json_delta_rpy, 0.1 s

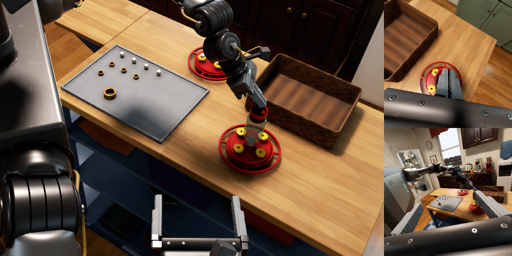R 296 -305 1377, 30 95 -7, 95 -30 -1, 110. L 665 115 1103, 55 -33 -77, -51 -86 0, 3. Camera 116 -651 1985, 28 61 -74, 94 -34 7

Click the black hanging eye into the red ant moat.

{"right": {"position": {"x": -0.3, "y": -0.2, "z": 0.0}}, "left": {"position": {"x": -0.7, "y": -0.4, "z": 7.9}, "rotation": {"roll": 0.1, "pitch": 0.0, "yaw": -0.1}, "grip": 0.00}}
